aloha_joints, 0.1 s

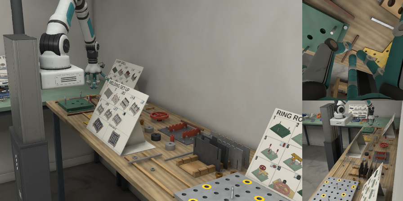R joints -48 37 109 0 33 165, 394 374 159, 0 -1 -100, -45 -89 0, 17, tips 0 -17 146, 113 -36 129, 10 14 146, -9 13 146, -111 -36 131. Torso joints 865. Base. Camera -372 -1609 654, 50 83 -27, 86 -51 1
[-0.842, 0.654, 1.908, -0.007, 0.581, 2.883, 0.11, 0.000, -0.017, 0.146, 0.113, -0.036, 0.129, 0.010, 0.014, 0.146, -0.009, 0.013, 0.146, -0.111, -0.036, 0.131, 0.865, 0.000, 0.000, 0.000]

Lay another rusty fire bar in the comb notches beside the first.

[-0.925, 0.705, 1.804, -0.001, 0.631, 2.883, 0.11, 0.000, -0.017, 0.146, 0.113, -0.036, 0.130, 0.009, 0.013, 0.146, -0.009, 0.012, 0.146, -0.113, -0.037, 0.129, 0.865, 0.000, 0.000, 0.000]
